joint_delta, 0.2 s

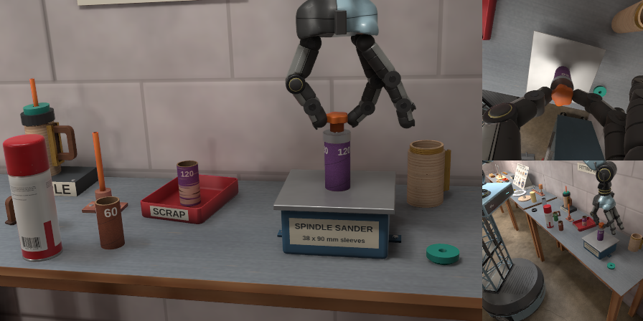R joints -13 49 -20 90 21 45 19, 800 -1 201, 0 0 -100, 83 -56 0, 27, tips 0 -27 176, 30 108 170, 0 23 177, -30 94 177. Torso joints 580. Base. Camera 216 -708 424, 48 82 -30, 85 -52 -6

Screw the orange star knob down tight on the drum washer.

R465512445498558515700485t500514496i500501499m500482494r500500500 B500500500
